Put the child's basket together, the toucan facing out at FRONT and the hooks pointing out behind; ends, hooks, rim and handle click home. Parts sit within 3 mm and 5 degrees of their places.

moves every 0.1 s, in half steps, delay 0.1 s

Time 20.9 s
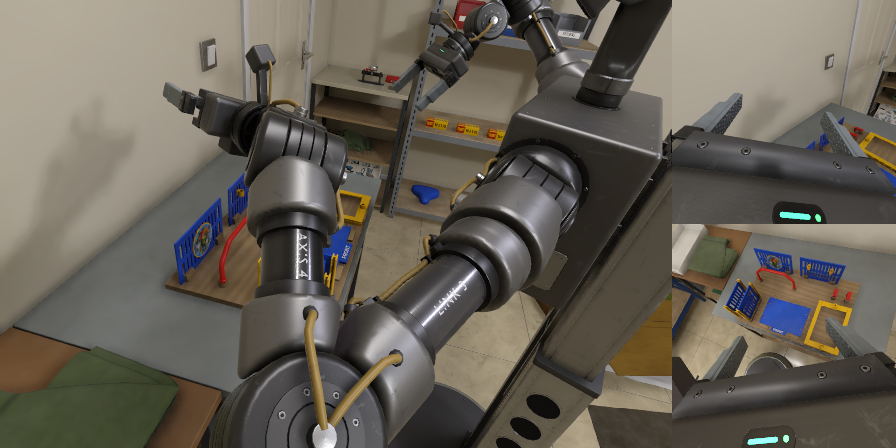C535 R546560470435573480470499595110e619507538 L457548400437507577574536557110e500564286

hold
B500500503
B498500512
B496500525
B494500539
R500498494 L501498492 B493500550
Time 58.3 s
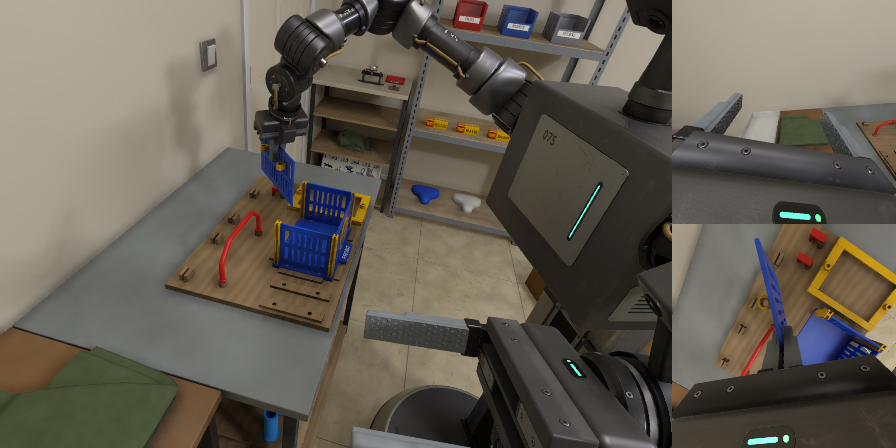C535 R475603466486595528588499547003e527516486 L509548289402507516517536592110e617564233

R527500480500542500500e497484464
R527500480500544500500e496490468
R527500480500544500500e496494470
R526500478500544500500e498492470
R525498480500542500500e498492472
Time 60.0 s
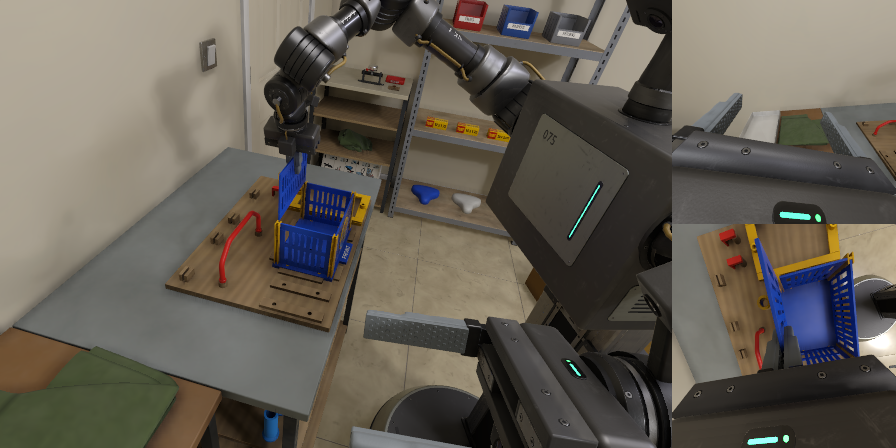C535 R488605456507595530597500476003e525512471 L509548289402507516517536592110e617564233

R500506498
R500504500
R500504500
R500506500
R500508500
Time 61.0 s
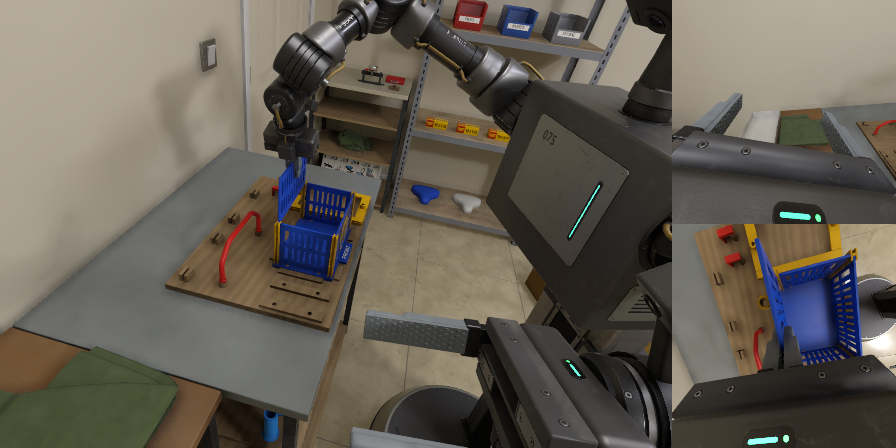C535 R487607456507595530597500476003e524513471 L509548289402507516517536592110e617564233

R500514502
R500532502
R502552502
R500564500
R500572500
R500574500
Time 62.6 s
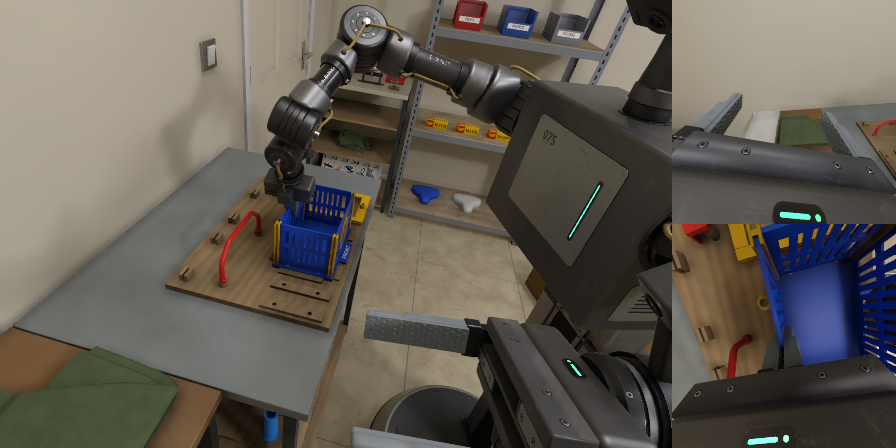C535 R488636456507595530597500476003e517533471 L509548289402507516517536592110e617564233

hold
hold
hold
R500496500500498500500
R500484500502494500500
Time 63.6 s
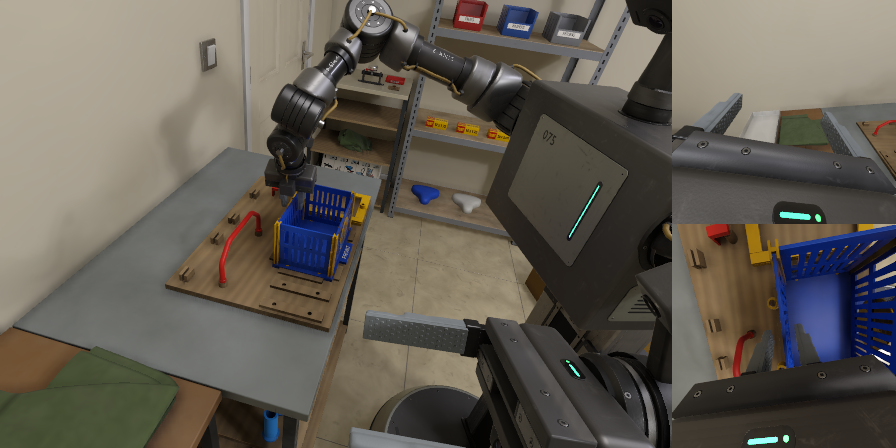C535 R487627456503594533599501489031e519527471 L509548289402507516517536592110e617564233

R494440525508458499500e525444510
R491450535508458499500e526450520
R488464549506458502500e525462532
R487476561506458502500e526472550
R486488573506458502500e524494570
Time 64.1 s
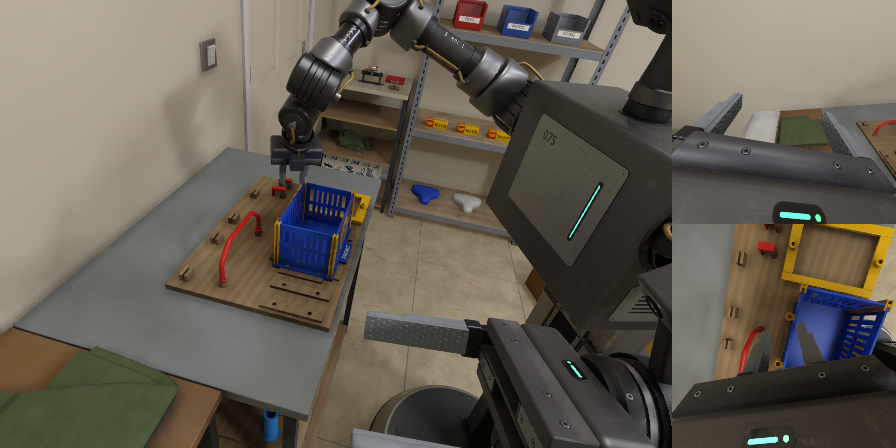C535 R485613462491592537597500524036e524514475 L509548289402507516517536592110e617564233

R484494579506458502500e522506583
R484500581506458504500e525516590
R484504579506458506500e530526596
R486514575506458506500e530546602
R485520569506458504500e534550600
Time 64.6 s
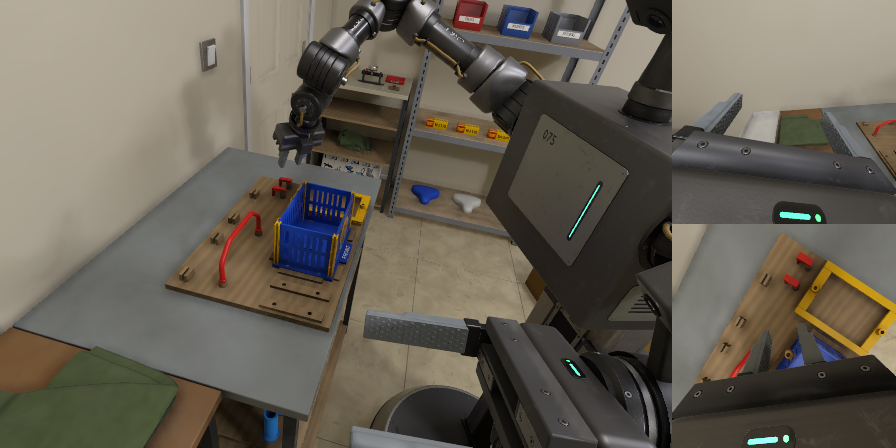C535 R482612481476590536583500556036e531516494 L509548289402507516518536592110e617564233

R487532563506456504500e536558596
R486542557504456506500e539568593
R488554551504458506500e543584593
R488560549502458506500e549590586
R489564545503458508500e554592580
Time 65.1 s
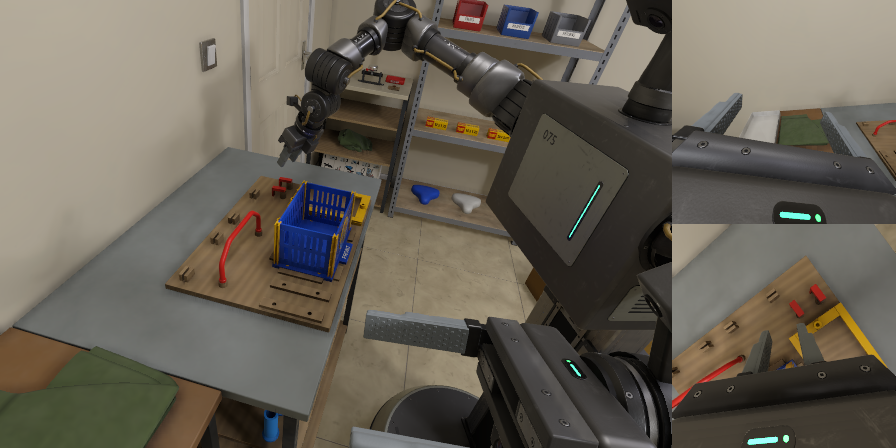C535 R478620496461588528558500581036e539531518 L509548289402507516518536592110e617565233

R489562543503458508500e558578570
R493558537502464506500
R492548531500468506500
R494534521500476506500
R495522514500484504500
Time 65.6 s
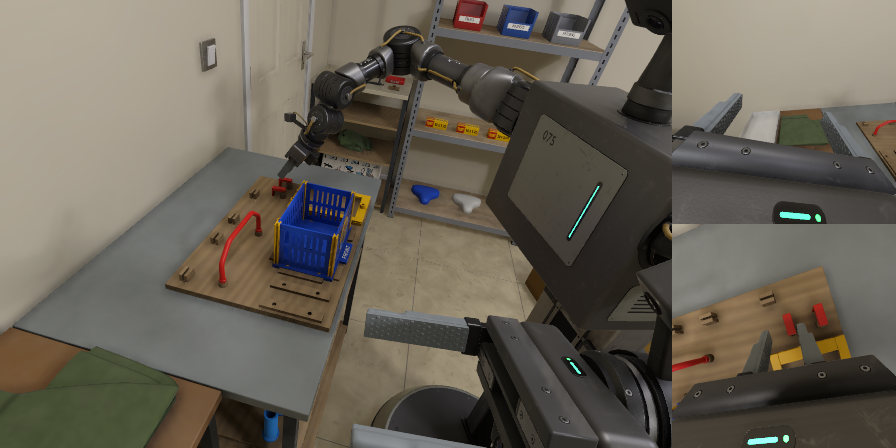C535 R476635506450585516530500595036e551548533 L509548289402507516518536592110e617564233

R498510504500492502500
hold
R500500498
hold
hold
R494516500
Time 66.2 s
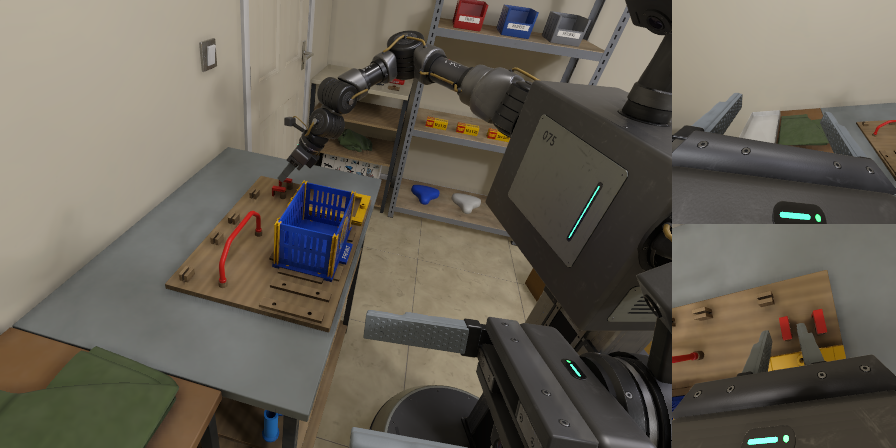C535 R475638508448584512523500597036e554550535 L509548289402507516517536592110e617564233

R486534503
R480550504e483536491
R478552504
R484544503
R488530503
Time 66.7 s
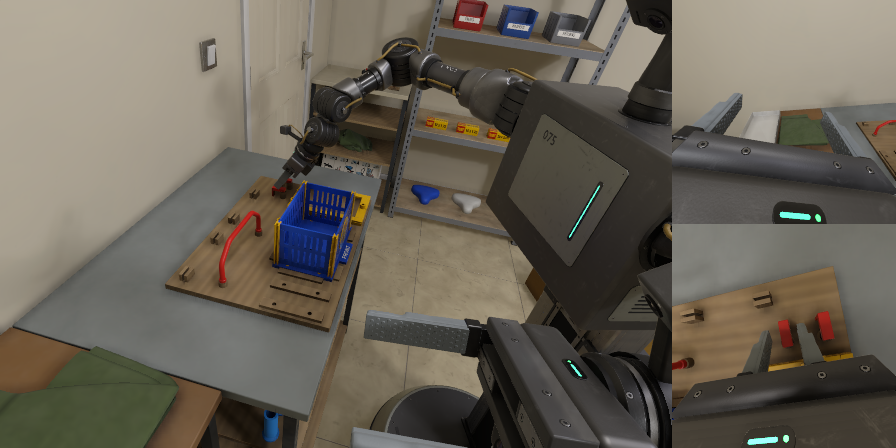C535 R472646508448584512523500597036e551555533 L509548289402507516517536592110e617565233

R496514502
R498504500
hold
R500500500500500500464
hold
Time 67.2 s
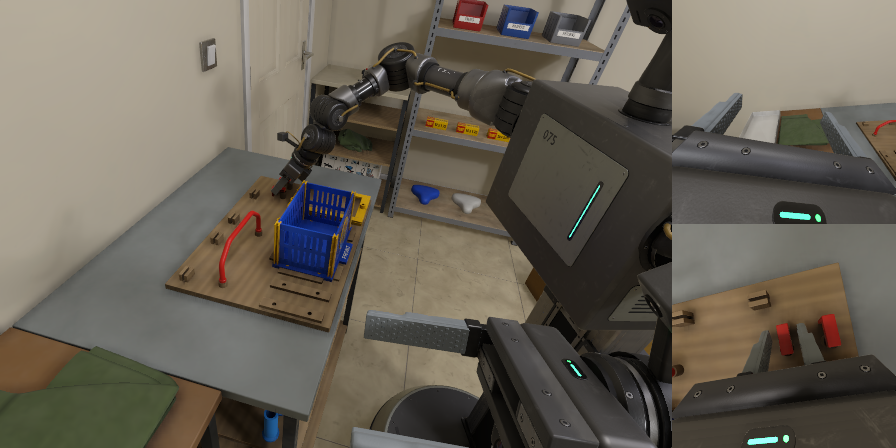C535 R471650509448584512523500597036e550557532 L509548289402507516517536592110e617565233

hold
hold
hold
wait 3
R500484498
R502464494
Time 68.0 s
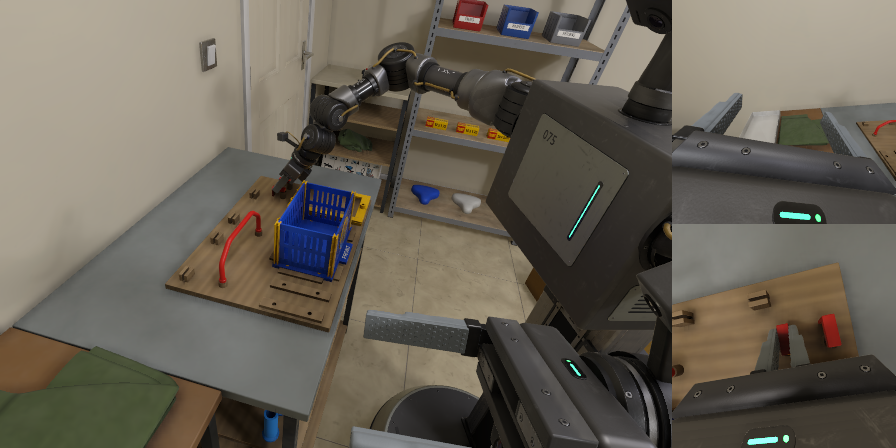C535 R471650509448584512523500597014e550557532 L509548289402507516517536592110e617565233

R502444474
R504432452
R505422431500500502500
R506418423e470450472
R505420415e463446463
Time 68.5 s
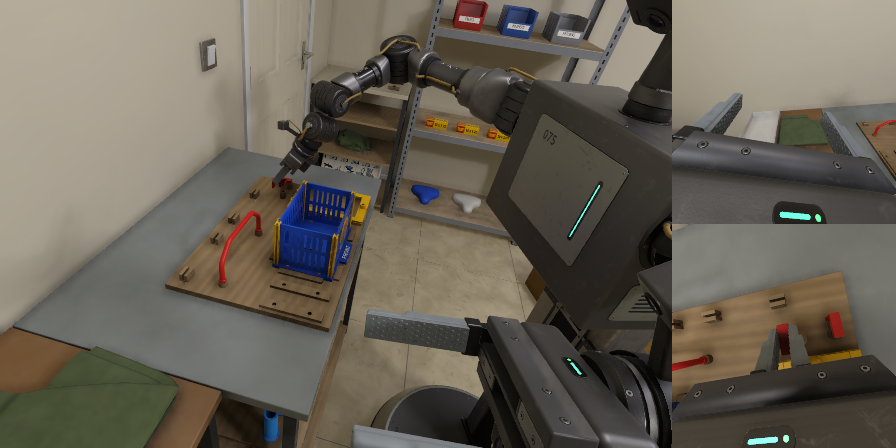C535 R471637501447584512523500597014e549552531 L509548289402507516517536592110e617565233

R507424409502500500500
R508440401
R508458393502502502500
R507484387500502502500
R509504383
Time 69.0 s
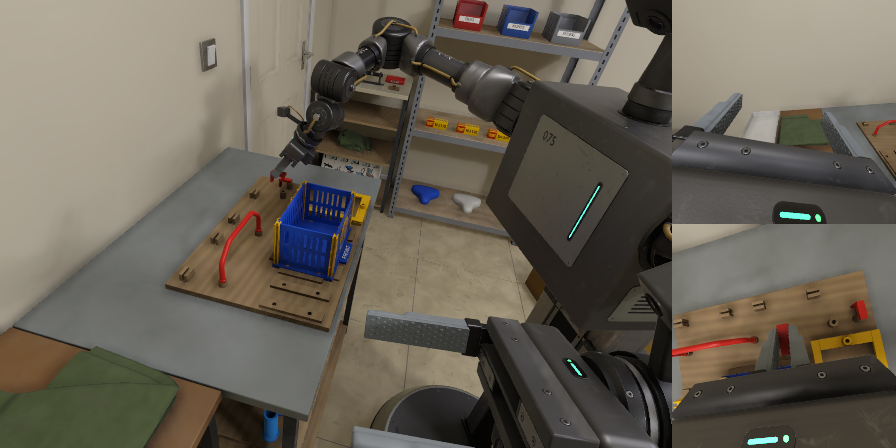C535 R473621478446583513523500597014e538541519 L509548289402507516517536592110e617564233

R509516383500500502500e432494397
R509520387e437486387
R509520405e452478395
R506518421e465482412
R504516448e477496440
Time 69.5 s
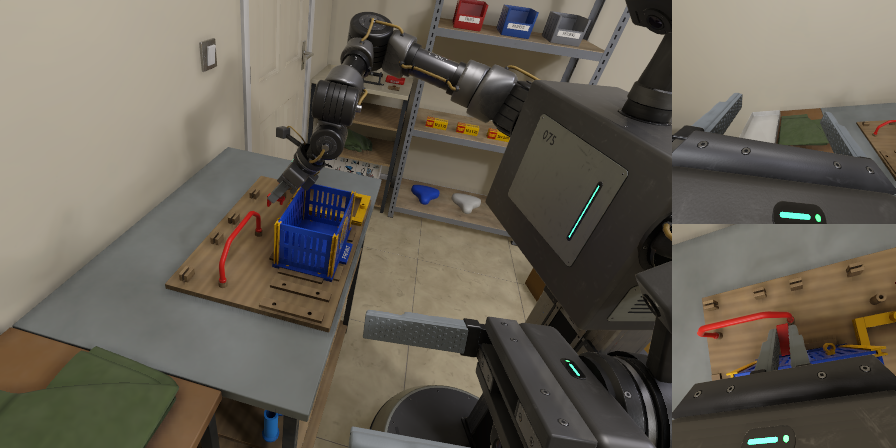C535 R475624452445582513524500597014e523537495 L509548289402507516517536592110e617564233

R504516470e485508465
R503512490
hold
hold
R500500500500500502500
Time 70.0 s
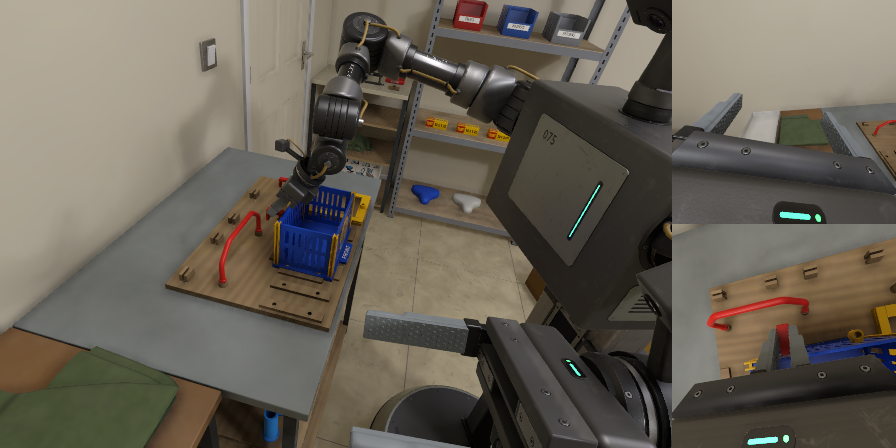C535 R476627444445582513524500597014e519538486 L509548289402507516517536592110e617565233

hold
R500500500
hold
hold
R500502500
R500504500
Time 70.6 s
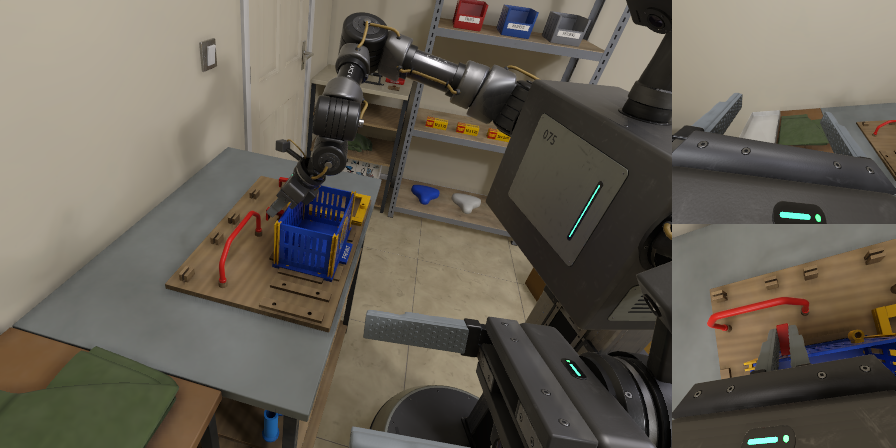C535 R476627444444582513524500597014e519538486 L509548289402507516517536592110e617565233

R500506500
R500506500
R500506500
R500506502
R500506502
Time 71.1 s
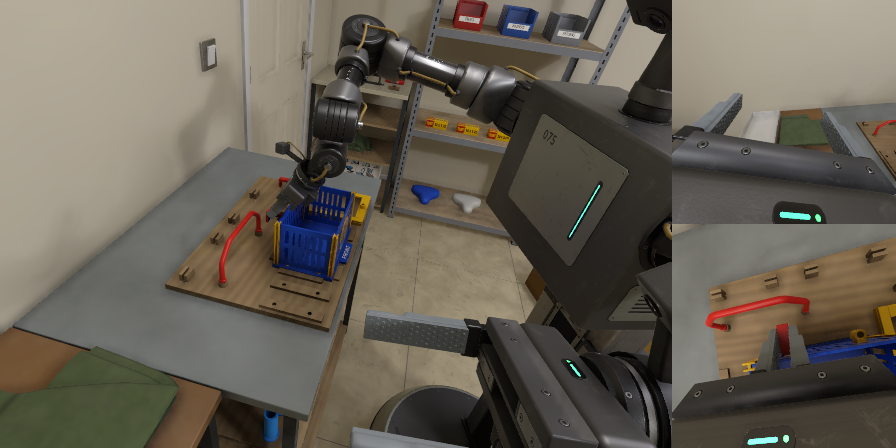C535 R476628444444582513524500597014e519539486 L509548289402507516517536592110e617565233

hold
R500502500
hold
hold
R500508500
R502516500
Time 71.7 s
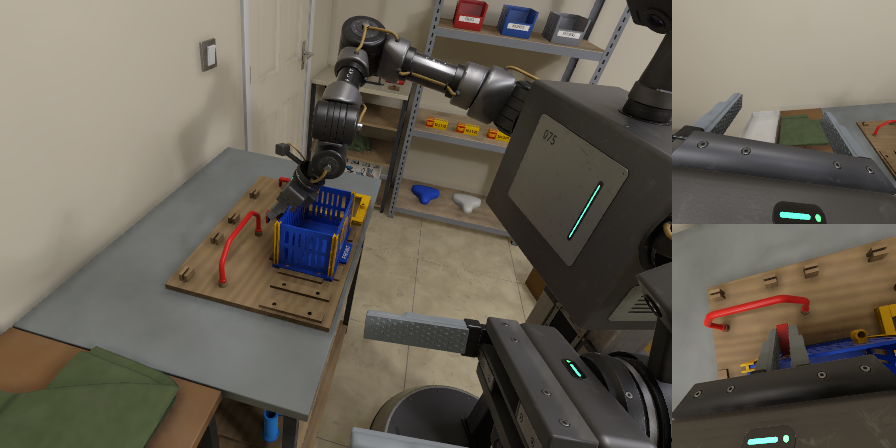C535 R476629444444582513524500597014e519539486 L509548289402507516517536592110e617565233

R502520500
R502518500
R504524500
R502528500
R502528500
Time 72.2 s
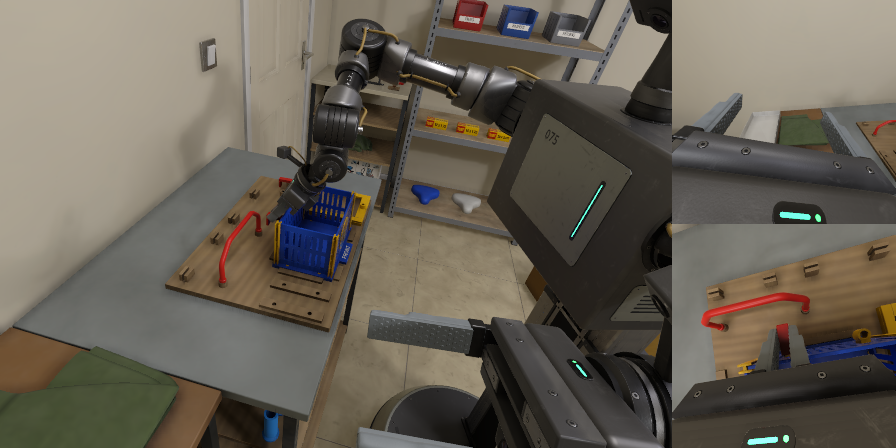C535 R476630444443581514524500597014e519541486 L510548289402507516517536592110e617565233

hold
R500516500
R498506500
R498502500
R498498500
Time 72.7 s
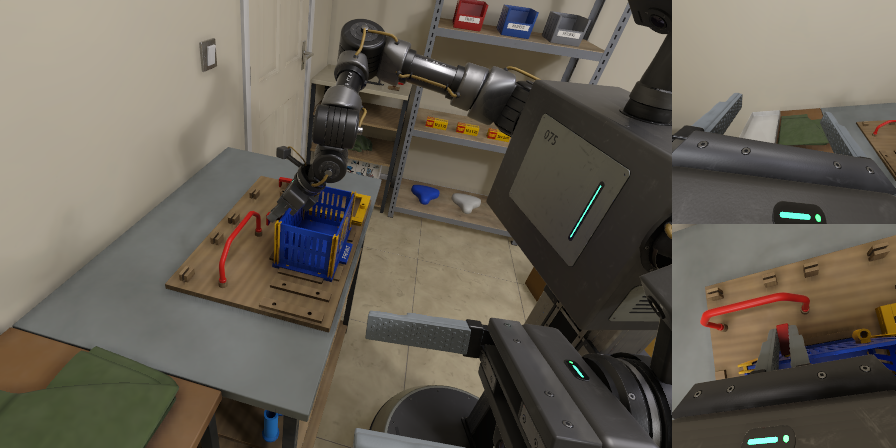C535 R476630444444582514524500597014e519541485 L510548289402507516517536592110e617565233

R500494500
hold
hold
R500498500
hold
hold
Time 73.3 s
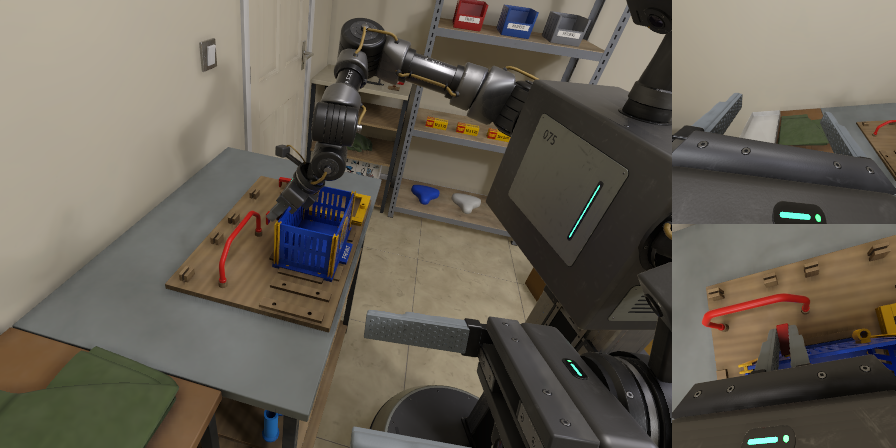C535 R476630444444582513524500597014e519540486 L509548289402507516517536592110e617565233

hold
R500502500
R500506500
R500508500
R500506500500500500521
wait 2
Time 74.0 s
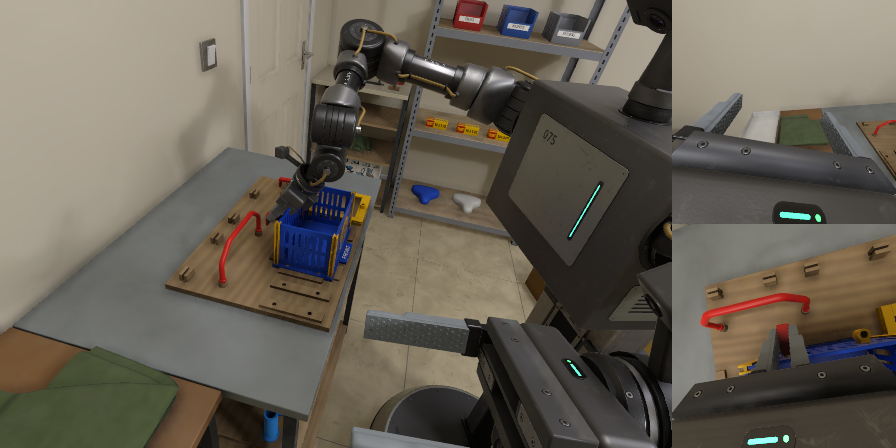C535 R476630444444582514524500597014e519541485 L509548289402507516517536592110e617565233

hold
R502496502
R502482502
R500462504
R500440522500500498500
